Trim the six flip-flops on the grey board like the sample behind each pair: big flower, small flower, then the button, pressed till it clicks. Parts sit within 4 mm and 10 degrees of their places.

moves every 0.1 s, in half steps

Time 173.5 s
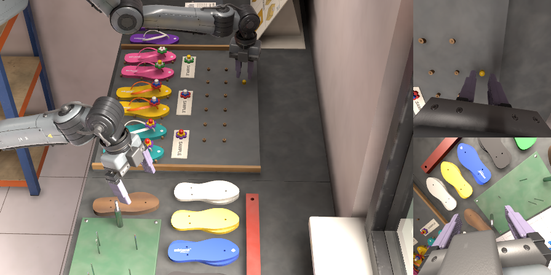C544 R449772498524597494449508415094e354750522 L524811651500600500597500476027e436741640

L500538500
L500532500
L500518500
hold
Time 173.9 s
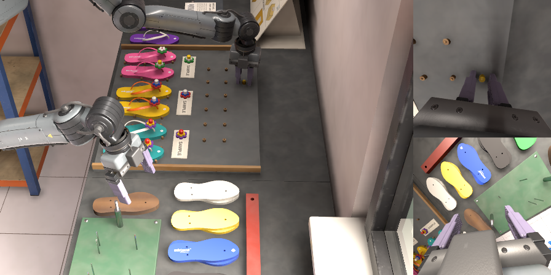C544 R449772498524597494449508415094e354750522 L524817651500600500597500476027e437739640

hold
L500500500500500500473
hold
hold
hold
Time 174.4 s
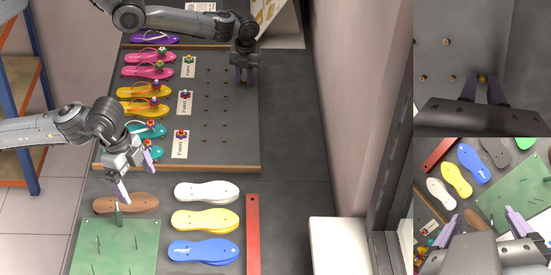C544 R449772498524597494449508415094e354750522 L524817651500600500597500476017e437739640

hold
hold
hold
hold
L500488500
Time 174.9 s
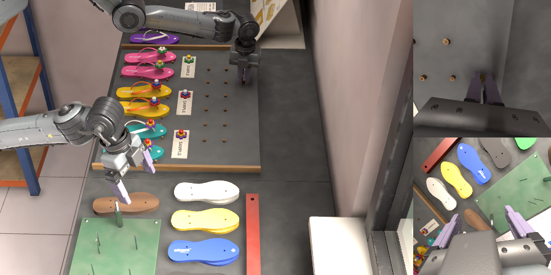C544 R449772498524597494449508415094e354750522 L524816651500600500597500476011e437739640

L498476501
L486472508
L470468516
L451458527
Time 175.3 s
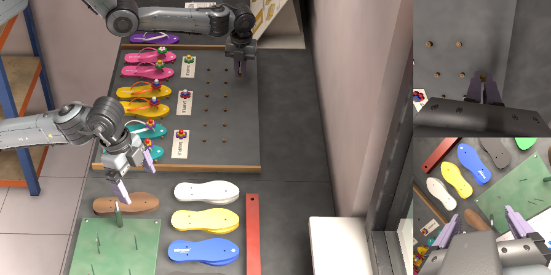C544 R449772498524597494449508415094e354750522 L520809654500600500597500476011e432743640

L436448537
L428454539
L428468539
L430484538
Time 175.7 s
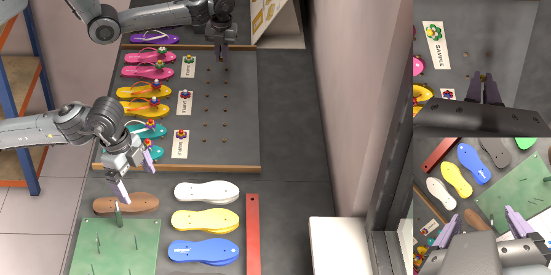C544 R449772498524597494449508415094e354750522 L504800662500600500597500476011e417751642

L428494539e441522510
L428500539e441518510
L430502538
L430502538
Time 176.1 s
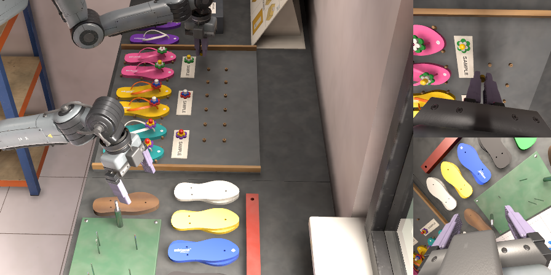C544 R449772498524597494449508415094e354750522 L488800671500600500597500476011e404755644

L430500538
L430500538
L430502538
L428502539
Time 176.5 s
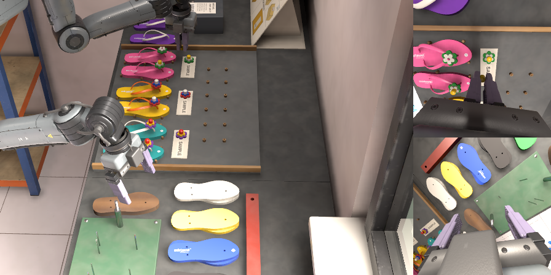C544 R449772498524597494449508415094e354750522 L472800679500600500597500476011e392757642

L430500538
L439502535
L451504527
L463508520
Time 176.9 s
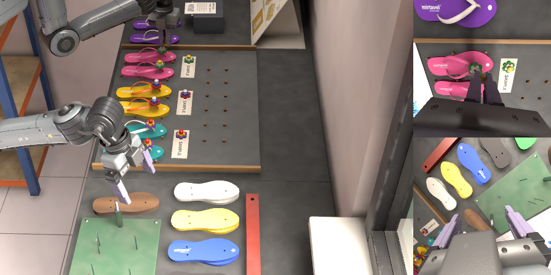C544 R449772498524597494449508415094e354750522 L459800686500600500597500476011e384758638

L475510513
L488506507
L495502503
hold
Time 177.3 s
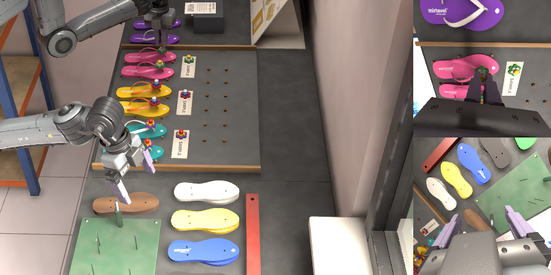C544 R449772498524597494449508415094e354750522 L456802688500600500597500476011e383758637

L500500500
hold
hold
L502506499
L501510497
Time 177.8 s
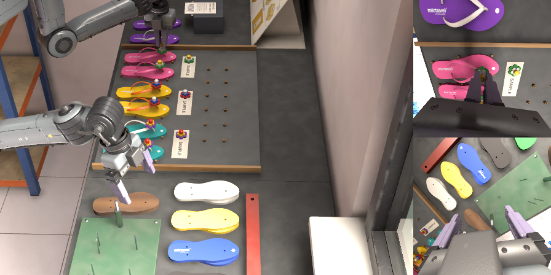C544 R449772498524597494449508415094e354750522 L456802688500600500597500476011e383758637

L499512498
L500512500
L500510500
L500506500
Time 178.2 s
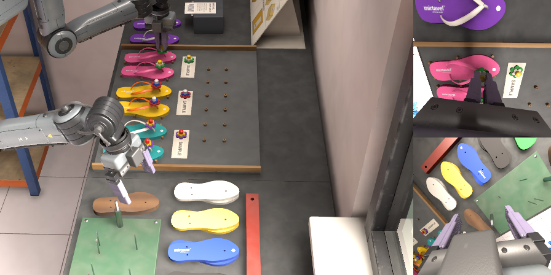C544 R449772498524597494449508415094e354750522 L456805687500600500597500476011e382758636

L500504500
hold
hold
L500502500500500500510
L500502500500500500509
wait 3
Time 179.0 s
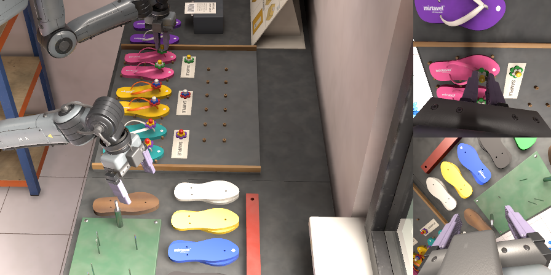C544 R449772498524597494449508415094e354751522 L456805688500600500597500476021e383758636

hold
hold
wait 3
L500486500
L500474500
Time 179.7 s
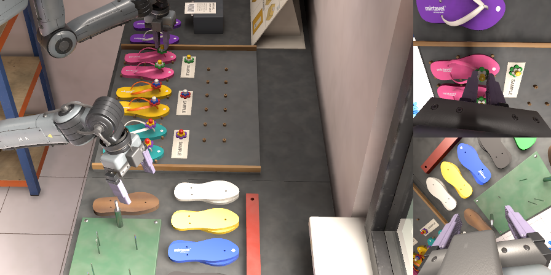C544 R449772498524597494449508415094e354750522 L456803687500600500597500476020e383758636

L501482502
hold
hold
L502500499500500500480
hold
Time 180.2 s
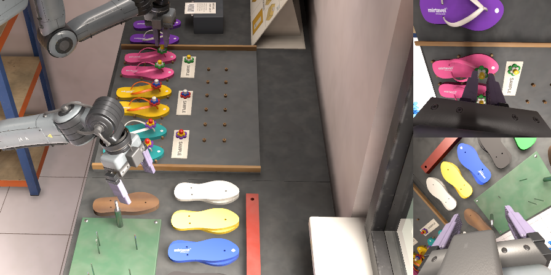C544 R449772498524597494449508415094e354750522 L457801688500600500597500476020e383758637

L500500500
hold
hold
hold
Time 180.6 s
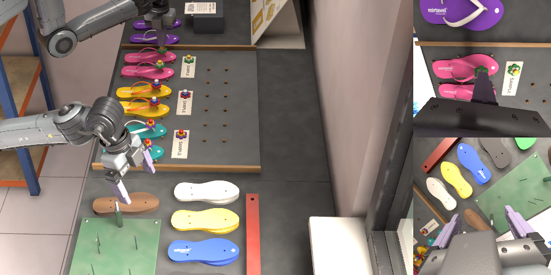C544 R449772498524597494449508415094e354750522 L457801688500600500597500476000e383758637

hold
hold
L499510498
L499518498
L497520499
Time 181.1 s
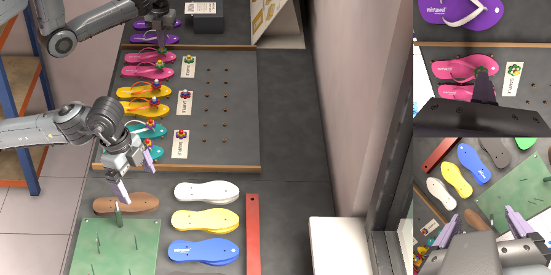C544 R449772498524597494449508415094e354750522 L457802688500600500597500476000e383758636

L496526498
L495530496
L495532496
hold
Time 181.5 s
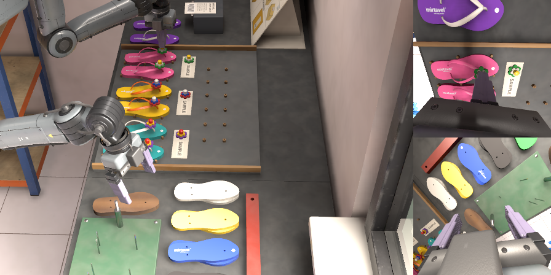C544 R450772498524597494449508415094e354750522 L457803688500600500597500476000e382758636

hold
L496518498
L496506498
L499496498e497500507
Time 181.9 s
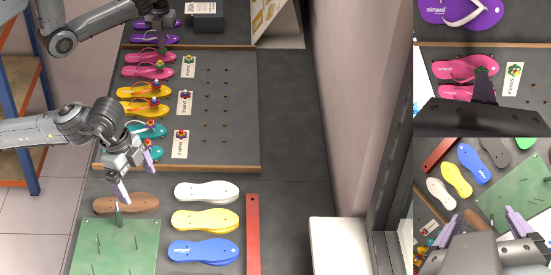C544 R449772498524597494449508415094e354751522 L457803688500600500597500476000e383758636

L502486499e498498508
L514482501e509498511
L532486499502500499540e521498515
L555492497500500500540e537498522
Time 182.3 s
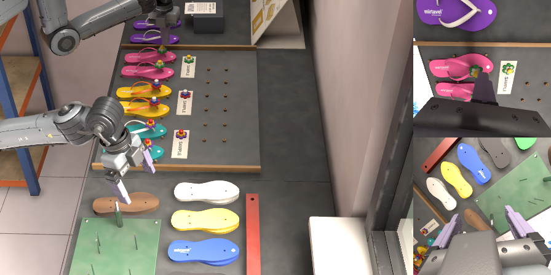C544 R449772498524597494449508415094e354751522 L461800687500600500597500476000e385758639

L570494495500500500540e552496527
L577482495500500500540e557494528
L576468494499500498540e562490528
L576458494499500498540
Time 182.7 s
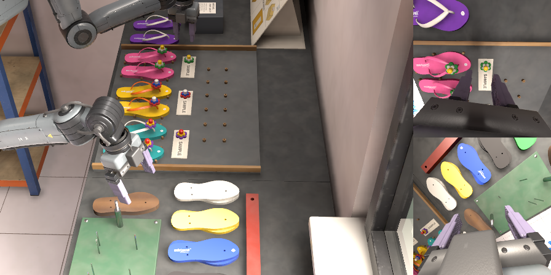C544 R449772498524597494449508415094e354750522 L478794686500600500597500476049e397756645

L572458496500500500540
L555472497500500500537
L533490496
L512500497
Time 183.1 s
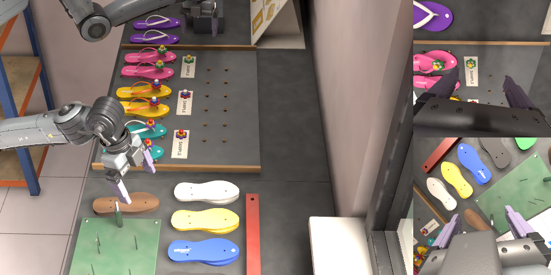C544 R449772498524597494449508415094e354750522 L489789685500600500597500476093e408753649

hold
hold
L500500500
hold
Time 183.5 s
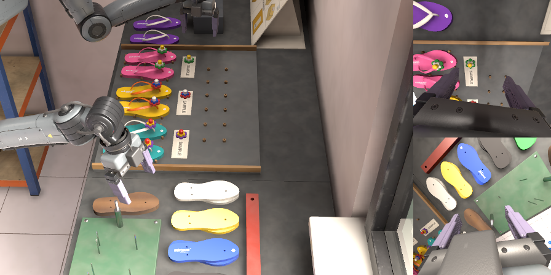C544 R449772498524597494449508415094e354750522 L489789685500600500597500476093e408753649

hold
hold
hold
hold
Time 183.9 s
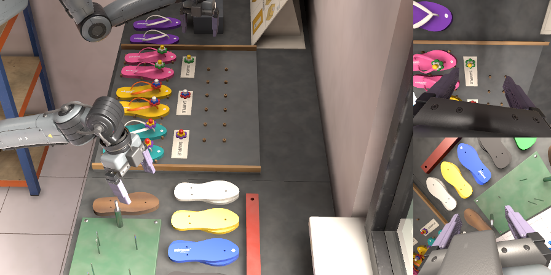C544 R449772498524597494449508415094e354750522 L489789685500600500597500476093e408753649

done
